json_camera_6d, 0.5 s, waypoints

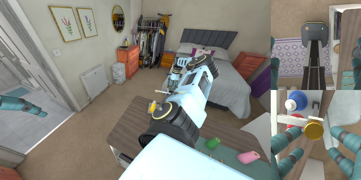R 313 -35 787, -2 77 64, 10 -64 76, 39, tips 18 -28 131, 19 28 131, -19 27 131, -19 -27 131. L -323 100 228, -1 77 64, 50 -55 67, 112, tips 19 66 131, 19 -66 131, -19 -66 131, -19 66 131. Base. Head -60 39. Camera 773, 1 -77 -64
{"right": {"position": [0.313, -0.035, 0.787], "rotation": [-0.995, -0.074, 0.064, 0.096, -0.639, 0.763], "gripper": 0.039, "thumb": [0.018, -0.028, 0.131], "index": [0.019, 0.028, 0.131], "middle": [-0.019, 0.027, 0.131], "ring": [-0.019, -0.027, 0.131]}, "left": {"position": [-0.323, 0.100, 0.228], "rotation": [-0.868, -0.328, 0.373, 0.497, -0.553, 0.669], "gripper": 0.112, "thumb": [0.019, 0.066, 0.131], "index": [0.019, -0.066, 0.131], "middle": [-0.019, -0.066, 0.131], "ring": [-0.019, 0.066, 0.131]}, "base": [0.000, 0.000, 0.000], "head": [-1.051, 0.689]}

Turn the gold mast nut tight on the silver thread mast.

{"right": {"position": [0.301, -0.046, 0.801], "rotation": [-0.376, 0.591, -0.713, -0.926, -0.247, 0.284], "gripper": 0.039, "thumb": [0.018, -0.028, 0.131], "index": [0.019, 0.028, 0.131], "middle": [-0.019, 0.027, 0.131], "ring": [-0.019, -0.028, 0.131]}, "left": {"position": [-0.323, 0.100, 0.227], "rotation": [-0.868, -0.327, 0.374, 0.497, -0.553, 0.669], "gripper": 0.112, "thumb": [0.019, 0.066, 0.131], "index": [0.019, -0.066, 0.131], "middle": [-0.019, -0.066, 0.131], "ring": [-0.019, 0.066, 0.131]}, "base": [0.000, 0.000, 0.000], "head": [-1.050, 0.690]}
